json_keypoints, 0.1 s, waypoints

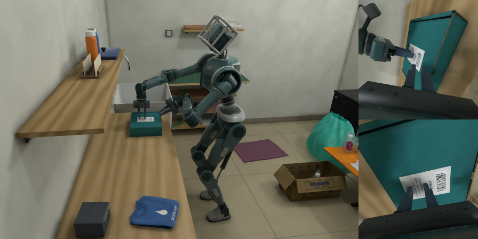R 570 4 79, 1 17 -99, -100 4 0, 28. L 443 10 107, 87 -4 -50, -50 2 -87, 14. Base. Camera 567 1768 866, -13 -90 -42, -99 14 0
{"right": {"points": [568.9, -16.2, 197.4, 594.0, 3.3, 79.2, 546.2, 5.3, 79.1]}, "left": {"points": [339.4, 14.7, 166.4, 434.7, 10.2, 91.7, 451.8, 9.4, 121.3]}, "base": [0.0, 0.0, 0.000]}

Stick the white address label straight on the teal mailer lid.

{"right": {"points": [568.9, -17.9, 197.0, 594.0, 3.3, 79.2, 546.2, 5.3, 79.1]}, "left": {"points": [335.4, 17.1, 169.9, 431.1, 12.7, 95.7, 448.0, 11.9, 125.3]}, "base": [0.0, 0.6, 0.000]}
